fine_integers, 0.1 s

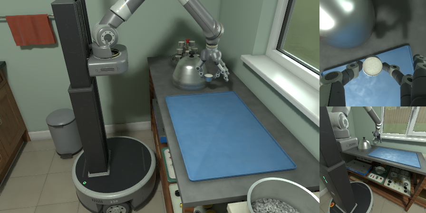R 627 -47 916, 6 16 -98, 93 -36 0, 46, tips 0 -36 176, 30 108 170, 0 33 178, -30 103 172. Base. Camera 178 -1257 1508, 11 84 -54, 99 -14 -2
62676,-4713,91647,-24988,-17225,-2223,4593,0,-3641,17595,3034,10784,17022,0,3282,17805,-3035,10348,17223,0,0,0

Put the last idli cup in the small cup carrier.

64301,-1146,95234,-24954,-17233,-2170,3139,0,-2519,17384,3034,10433,17186,0,1829,17369,-3034,9791,17562,6,0,-5
